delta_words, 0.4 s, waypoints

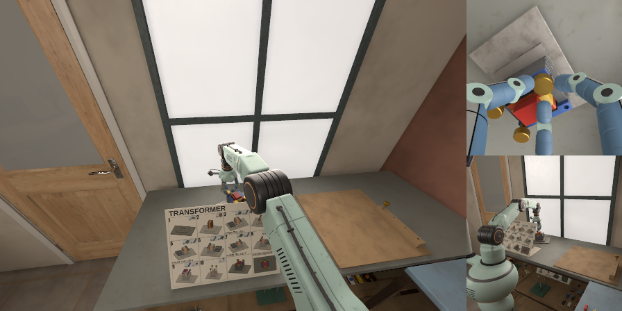R -27 614 618, 0 100 0, 52 0 86, 27, tips 0 -21 146, 19 11 147, -19 11 146. Base. Camera 734, 0 53 85, 100 0 0

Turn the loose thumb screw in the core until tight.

R right 0 ccw 50 open 1t500500500i501501500m499501500 B500500500
